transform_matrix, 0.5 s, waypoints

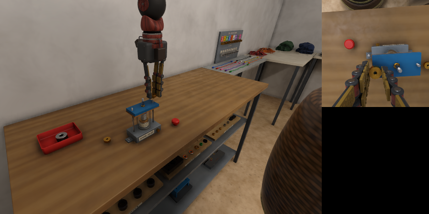R 548 265 168, 1 -1 -100, -24 97 -1, 24. Camera 52 501 409, 77 -42 -49, -47 -88 1
matrix: -0.972 -0.236 0.007 0.548 -0.237 0.972 -0.006 0.265 -0.005 -0.007 -1.000 0.168; gripper: 0.024

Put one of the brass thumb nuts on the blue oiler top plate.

matrix: -0.970 -0.243 0.003 0.548 -0.243 0.970 -0.002 0.266 -0.002 -0.003 -1.000 0.162; gripper: 0.010
